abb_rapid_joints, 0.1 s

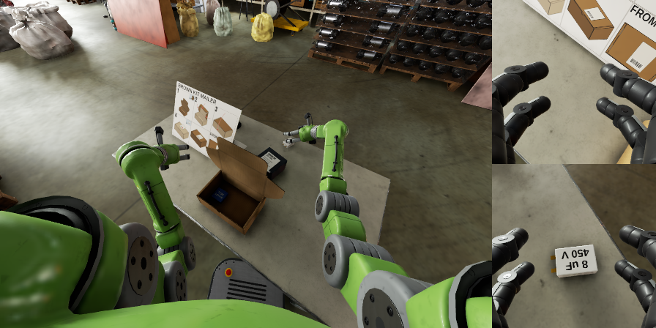R joints 7 31 21 52 57 -82 67, 770 -148 95, 59 46 -67, 61 -79 -1, 81, tips 18 -49 147, 18 49 146, -18 49 147, -18 -49 147. L joints 26 -9 28 129 58 -131 130, 485 345 199, 69 15 -71, 21 -98 0, 45, tips 18 31 146, 18 -31 147, -18 -31 147, -18 31 147. Torso joints 662. Base. Camera 106 10 700, 58 8 -81, 14 -99 0
T_ROB_R: MoveAbsJ [6.8,30.7,20.7,52.2,57.4,-81.8,66.9], vmax, fine, tool0;
T_ROB_R: g_MoveTo 81.2;
T_ROB_R: Set_thumb [18.4,-48.6,146.8];
T_ROB_R: Set_index [18.4,48.6,146.5];
T_ROB_R: Set_middle [-18.4,48.6,146.8];
T_ROB_R: Set_ring [-18.4,-48.7,146.9];
T_ROB_L: MoveAbsJ [25.8,-8.8,28.1,129.1,57.7,-130.8,130.2], vmax, fine, tool0;
T_ROB_L: g_MoveTo 45.5;
T_ROB_L: Set_thumb [18.4,30.6,146.2];
T_ROB_L: Set_index [18.4,-30.9,146.9];
T_ROB_L: Set_middle [-18.4,-30.9,146.9];
T_ROB_L: Set_ring [-18.4,30.9,146.9];
Set_torso [662.5];
Set_base [0.0,0.0,0.0];

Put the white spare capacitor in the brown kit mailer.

T_ROB_R: MoveAbsJ [4.6,31.7,17.6,50.2,51.3,-72.9,66.7], vmax, fine, tool0;
T_ROB_R: g_MoveTo 81.5;
T_ROB_R: Set_thumb [18.4,-48.7,146.8];
T_ROB_R: Set_index [18.4,48.7,146.5];
T_ROB_R: Set_middle [-18.4,48.9,146.8];
T_ROB_L: Set_thumb [18.4,30.7,146.3];
T_ROB_L: Set_index [18.4,-31.2,146.1];
T_ROB_L: Set_middle [-18.4,-31.2,146.1];
T_ROB_L: Set_ring [-18.4,31.1,146.1];
Set_base [-0.1,0.1,0.0];
